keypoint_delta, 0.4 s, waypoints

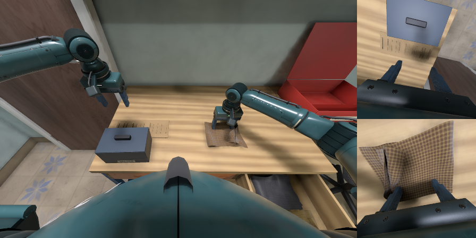R 219 501 390, 0 100 0, -100 0 -1, 78. L -239 323 363, 0 99 10, -100 0 0, 73. Base. Head 0 49. Camera 1297, 0 75 66, 100 0 0

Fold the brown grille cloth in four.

R508501501512499500490499500 L500500500 B500500500
